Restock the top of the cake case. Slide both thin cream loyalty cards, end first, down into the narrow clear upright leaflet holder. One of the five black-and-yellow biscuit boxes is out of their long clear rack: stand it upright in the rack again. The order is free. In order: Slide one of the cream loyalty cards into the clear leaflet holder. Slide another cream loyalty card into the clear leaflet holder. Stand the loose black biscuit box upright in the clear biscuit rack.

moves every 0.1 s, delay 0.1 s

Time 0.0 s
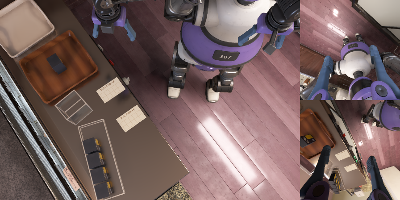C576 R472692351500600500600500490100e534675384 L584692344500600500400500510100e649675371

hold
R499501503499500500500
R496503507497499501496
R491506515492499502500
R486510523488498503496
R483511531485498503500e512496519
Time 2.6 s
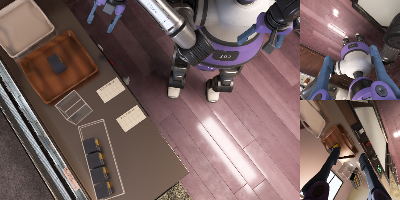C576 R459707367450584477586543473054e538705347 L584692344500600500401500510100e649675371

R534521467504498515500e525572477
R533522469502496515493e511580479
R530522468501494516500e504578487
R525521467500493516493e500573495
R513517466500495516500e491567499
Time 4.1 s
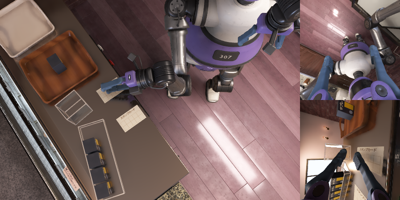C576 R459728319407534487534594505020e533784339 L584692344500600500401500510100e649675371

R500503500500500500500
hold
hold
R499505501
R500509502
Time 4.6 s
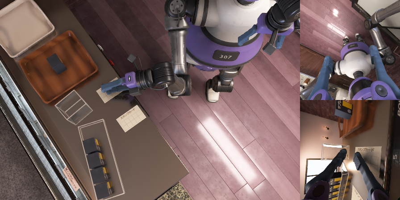C576 R459729319407534487534594505020e534786340 L584692344500600500401500510100e649675371

R506507505
R512503508
R515502511
R515501511501501499500e505503502
R510497507
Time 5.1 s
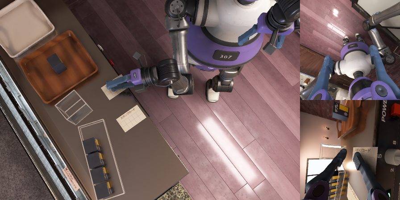C576 R463731322407533487533594504019e537789342 L584692344500600500401500510100e649675371

R507492505500501500500
R514492512500506502500
R525495521500511505500
R530498525500513507500
R530499525500513507500
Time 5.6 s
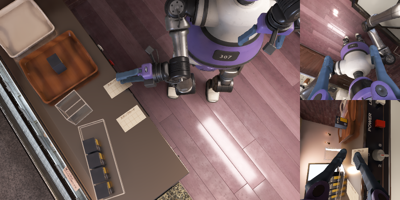C576 R474728330404529498529596501020e539790342 L584692344500600500401500510100e649675371

R523500519500511505500
R514500512500507503500
R506500505
R501500501500501500500
R500500500
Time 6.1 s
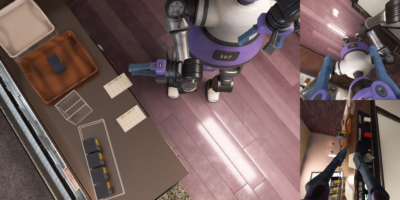C576 R482728337403523511522597498020e541794346 L584692344500600500401500510100e649675371

hold
hold
R500502500500500502500
R500505500500500504497
R499510499501500508500
R499514499501501511500
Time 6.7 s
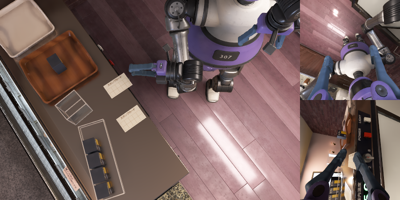C576 R483729337403520511520598498020e541797347 L584692344500600500401500510100e649675371

R499514499501501511500
R498512498501500510500e484524519
R494509495501500507500
R489505492
R488502491500500501500
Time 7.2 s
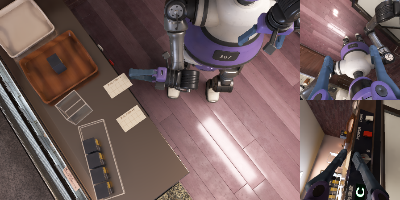C576 R480736335401501512501600500017e534810357 L584692344500600500401500510100e649675371

R490500492
hold
hold
R500500500500500500483
hold
hold
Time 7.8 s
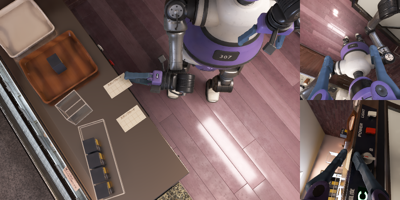C576 R477736333401500512500600500017e531810357 L584692344500600500401500510100e649675371

hold
hold
hold
hold
hold
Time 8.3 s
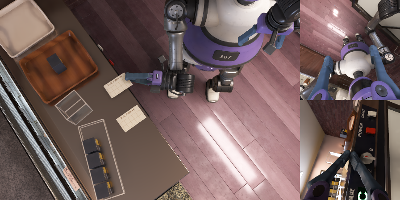C576 R477736333401500512500600500000e531810357 L584692344500600500401500510100e649675371

R499494499501499500500
R499486498504498499500
R498475497508497497500
R496466496511495496500
R495465494514494496500
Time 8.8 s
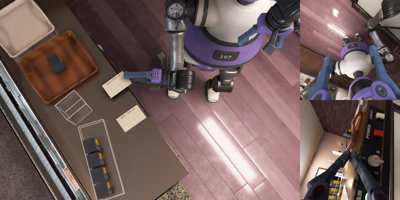C576 R476730332400502509502600506000e532805352 L584692344500600500401500510100e649675371

R495467492516494496500e502466477
R494469492517494495500e501464479
R494469492517494495500
R495470492517494494500
R494470492517494494500
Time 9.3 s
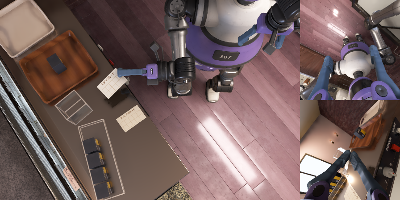C576 R473710328401512499511591539000e534785339 L584692344500600500401500510100e649675371

R493470492516494494500
R492471492516494494500
R491474492516493494500
R490475491515493494500
R488478490515492494500
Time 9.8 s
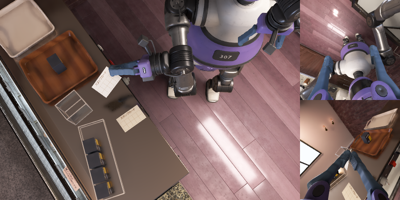C576 R468694323404526494515573567000e535761333 L584692344500600500401500510100e649675371

R486481490514491494500e491466499
R484485489514491494500e487467500
R482487488514491493500
R481490488513491494500
R480493488513490494500
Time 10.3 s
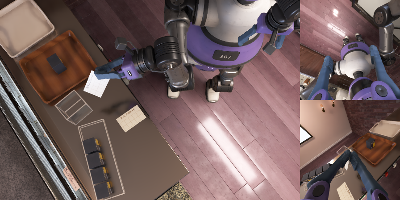C576 R460685317410541488511550586000e529741333 L584692344500600500401500510100e649674371

R478496487513489494500
R477499487512489495500
R476501486512489495500
R475502486513490495500
R476503486513489495500
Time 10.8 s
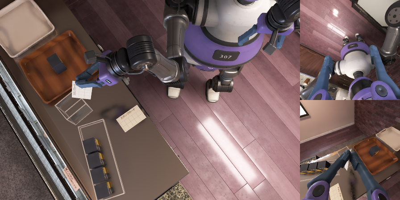C576 R447684310418555483497526596000e522728335 L584692344500600500401500510100e649674371

R477503486512489495500
R479502487511490496500
R482502490511492497500
R488501493508494498500
R494501496505497498500
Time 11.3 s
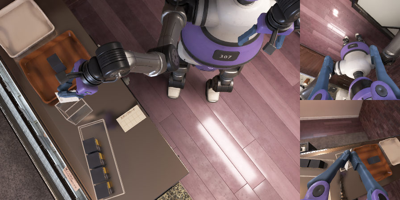C576 R435685303426565483481504598000e511716341 L584692344500600500401500510100e649674371

R498500498
hold
hold
R499506500
R498514500500499499500
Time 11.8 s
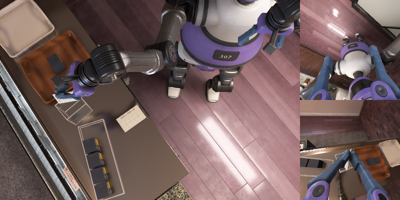C576 R434686302428567483480502598000e509714343 L584692344500600500401500510100e649674371

R498523500
R498529500499500499500
R499531500e504532488
R500530500
R500527501
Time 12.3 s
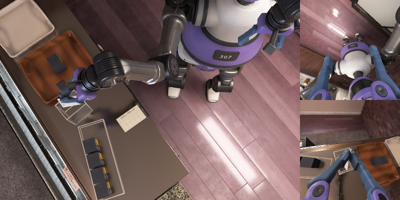C576 R434700303428568482479503598000e511727337 L584692344500600500401500510100e649675371

R501523501499500500500
R501515500
R501509500500500500510
R500504500501500500507
hold
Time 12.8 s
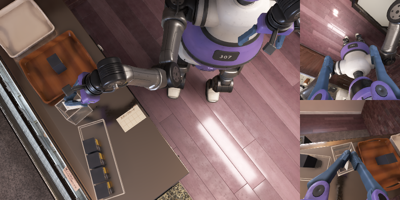C576 R434709303428567481478504598000e514737334 L584692344500600500401500510100e649675371

hold
hold
hold
hold
hold
R502494500
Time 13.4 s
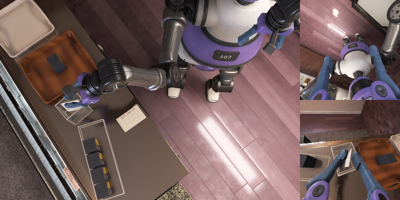C576 R434709303428567482479504598013e514738334 L584692344500600500401500510100e649675371

R503487500499500500500
R506483500498502500500
R510483499495503500500
R515490496492505501500
R518497493488507501500
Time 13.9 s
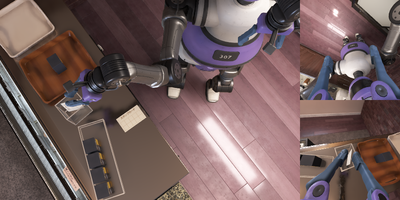C576 R437702302428566480482509598013e515732335 L584692344500600500400500510100e649675371

R520501491486508501500
R522501490485509501503
R523501490484510501500
R523501491484510501500e516515497
R522501492485509501500
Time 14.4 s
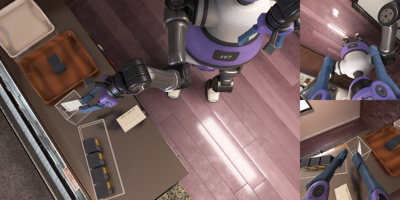C576 R449702297422558476498536593016e525738333 L584692344500600500401500510100e649675371

R522502492485509500500
R522502492484509500500
R523502493484510501500
R523504494485510500503
R523504494484510500500
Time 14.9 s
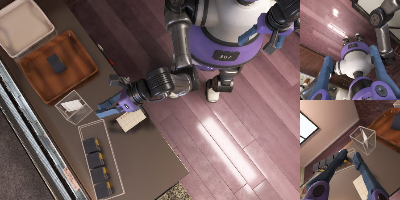C576 R462703293417549474513562577016e534746332 L584692344500600500401500510100e649675371

R523504495484510500500e511515500
R522506496485510499500e503518501
R520508498485510499500e502518501
R518512499484510499500e506519502
R516517500484511500500e501524502
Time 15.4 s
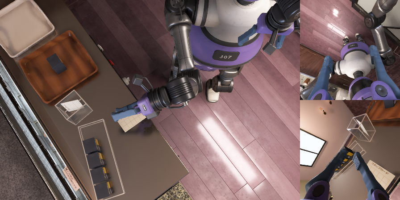C576 R474707291412542477525582551019e539755333 L584692344500600500401500510100e649675371

R511522501485511500500e498528503
R505528502485511499500e500530505
R502531503484510499500e503531507
R501531503485510499500e503530508
R501528503488509499500
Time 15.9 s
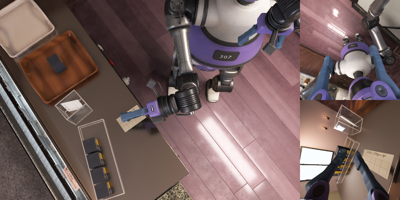C576 R478719292408536483532592522019e540771335 L584692344500600500401500510100e649675371

R500521502491507500500
R499512501494504500500
R500505500
hold
R500500500
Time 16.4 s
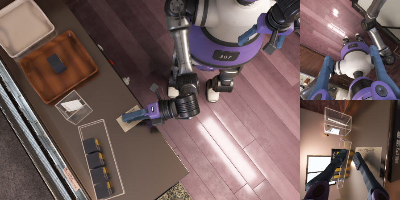C576 R478729293407534487534594504019e541779338 L584692344500600500401500510100e649675371

hold
R500501500
R500506500
R500511500500501500500
R506508504e496509503
R512503509e493509502
R515503511e499508503
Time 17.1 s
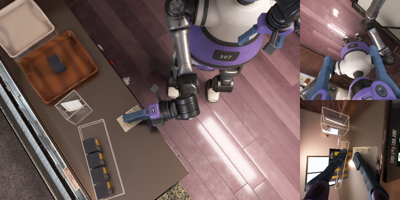C576 R479731293407534488533594504018e541782339 L584692344500600500401500510100e649675371

R515502510
R510497507
R507492505501501500500
R515492512501506503500
R525496521500511505500
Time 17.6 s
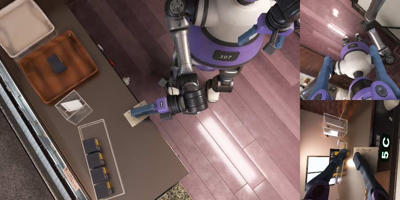C576 R485730298407534488533594504019e542783340 L584692344500600500401500510100e649675371

R531499525500513506500
R530499525500513507500
R522499519500510505500
R514500511500507503500e499502501
R507500505
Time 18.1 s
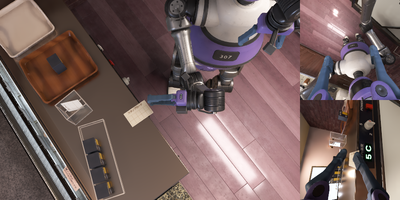C576 R499728309403524507524597499019e546786342 L584692344500600500401500510100e649675371

hold
hold
R499502500500501502500
R499505500500501504500
R499511500501500507500
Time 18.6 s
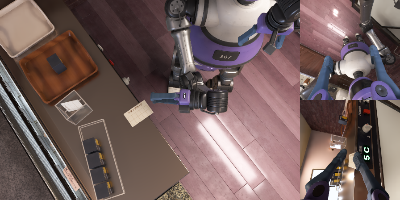C576 R501729311403521511521598498019e545787342 L584692344500600500401500510100e649675371

R499514500501500511497
R499514499501500512500
R498512499501501510500
R494509496501501506500
R489505492500500503500
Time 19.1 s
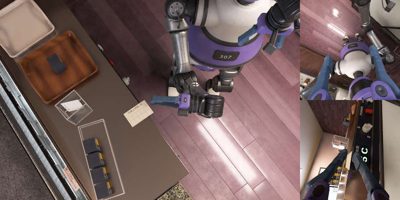C576 R501735310401503512503600499016e541798348 L584692344500600500401500510100e649675371

R488502491
R490500493
R494499496
hold
hold
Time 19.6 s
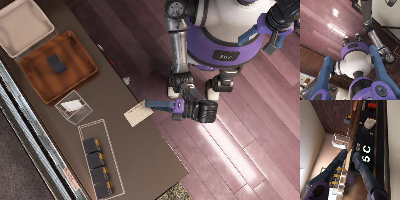C576 R496736307401501512501600499016e537799348 L584692344500600500401500510100e649675371

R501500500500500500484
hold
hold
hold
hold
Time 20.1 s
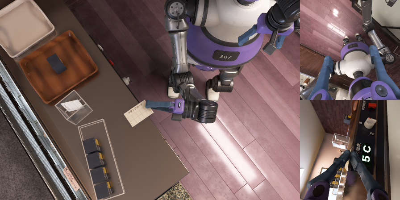C576 R496736307401501512501600499000e537799348 L584692344500600500401500510100e649675371

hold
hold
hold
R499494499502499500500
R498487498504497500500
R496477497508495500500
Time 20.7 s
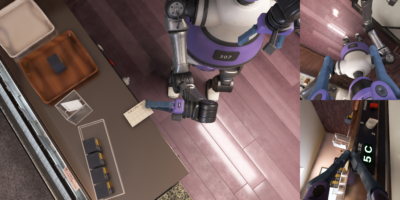C576 R495734306401500511501600502000e537798348 L584692344500600500401500510100e649675371

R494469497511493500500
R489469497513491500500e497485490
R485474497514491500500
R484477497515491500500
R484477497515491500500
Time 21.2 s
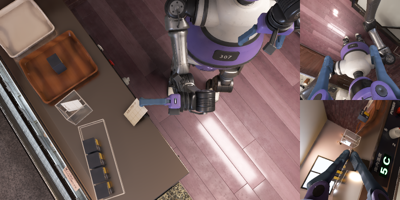C576 R490720305400501497500597525004e537791343 L584692344500600500401500510100e649675371

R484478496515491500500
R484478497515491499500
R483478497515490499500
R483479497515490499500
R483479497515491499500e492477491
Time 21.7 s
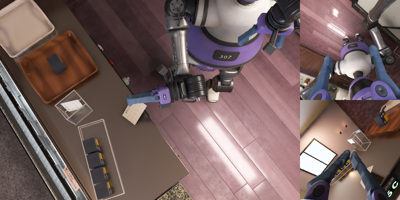C576 R480707303402506480495586551000e536782338 L584692344500600500401500510100e649675371

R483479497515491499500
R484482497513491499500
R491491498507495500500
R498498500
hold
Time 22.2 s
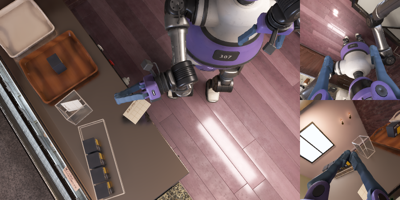C576 R473699302406513469489574567000e533770334 L584692344500600500401500510100e649675371

R500501500500500500510
R502503501499501499506
R504505503496502498510
R509510505493503498500
R513515507490505497514
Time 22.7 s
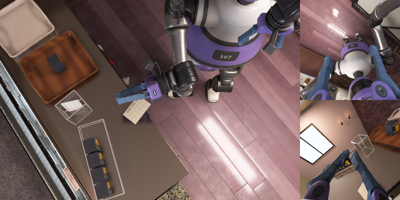C576 R474700302406514470491576565006e534771335 L584692344500600500401500510100e649675371

R515519509487507495500
R516521510486507495500e509517507
R517521511486507495500e498518506
R517521510485507494500e496517506
R517522510485508494500e503516507
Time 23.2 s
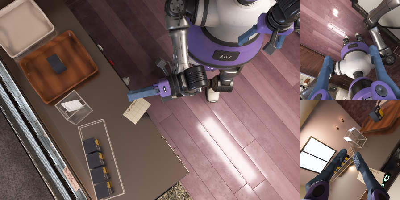C576 R483710307404515478503589545020e537780338 L584692344500600500401500510100e649675371

R518522511486508495500e509515508
R518521511486507495500e510514508
R517521510486507494500
R515520509487507495500
R513517508489506496500
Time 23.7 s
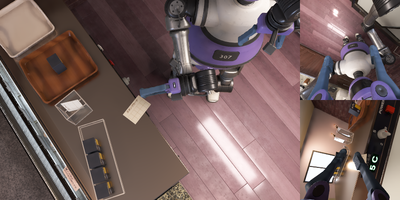C576 R493724314403520487518597514020e541789342 L584692344500600500401500510100e649675371

R510512506492504496500
R506507504495502498500
R502504501498501499500
R500501500
hold
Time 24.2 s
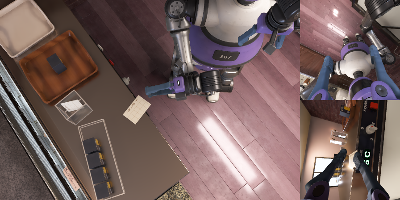C576 R497728316403522490522597502020e544793345 L584692344500600500401500510100e649675371

hold
R500502500500500502500
R500505500499500504497
R500510500499500508500
R500514500499500511500
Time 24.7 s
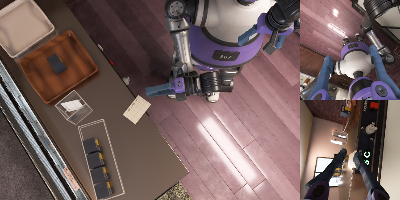C576 R497729316402519490519598502020e544795346 L584692344500600500401500510100e649675371

R500514500499500511500
R498512499499500510500
R494509495499501507500
R489505492
R488502491500500501500
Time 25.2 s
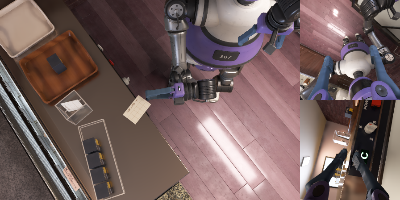C576 R495736315400501491501600500017e537807354 L584692344500600500401500510100e649675371

R490500493
R494500496
Re495499499
hold
R500500500500500500483
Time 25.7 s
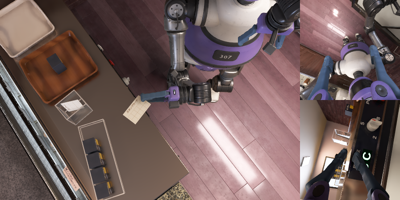C576 R492736312400500490500600500017e534807354 L584692344500600500401500510100e649675371

hold
hold
hold
hold
hold
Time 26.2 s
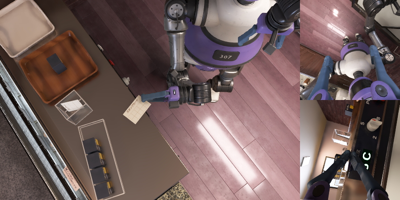C576 R492736312400500490500600500000e533807354 L584692344500600500401500510100e649675371

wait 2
R500494500502499500500
R499486499504498500500
R496475497507497499500
R494468496511496499500
R489467495515495500500
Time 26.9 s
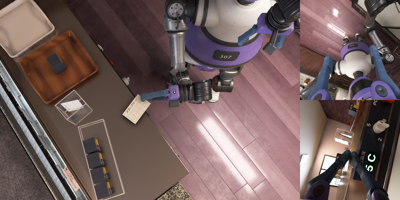C576 R491732312401501488501600504000e534802350 L584692344500600500401500510100e649675371

R485470495517494500500e496473482
R483473495518494499500e494472483
R483474495518494499500
R484474495517495499500
R484474495517495498500
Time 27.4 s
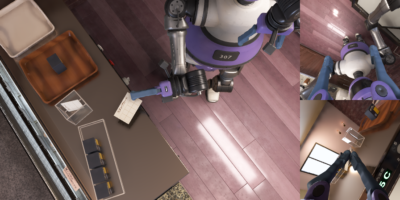C576 R483714309403509479501593537000e533786340 L584692344500600500401500510100e649675371

R483474495517494498500
R482475495517494499500
R481476495517494499500e488466491
R480477495517493498500e486466493
R480478495516493497500
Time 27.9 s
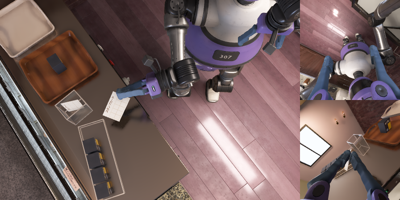C576 R473700306406521474499575566000e529767334 L584692344500600500401500510100e649675371

R480480496516493498500
R480483495516492498500
R479486495515492498500
R478488496515492498500
R478490496515492498500
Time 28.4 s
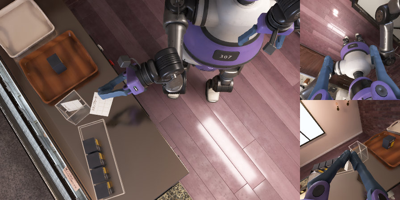C576 R462690303411535470492552585000e523749332 L584692344500600500401500510100e649675371

R478492496514492498500e495474503
R478494496514491498500
R479496496514491498500
R478499496514491498500
R478500496514491499500
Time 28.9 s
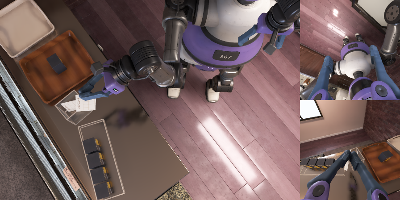C576 R449686301418548468479527594000e517735334 L584692344500600500401500510100e649674371

R479500496514491499500
R481500497514492499500
R484500497512493499500
R489499498508495499500
R494499499505498500500
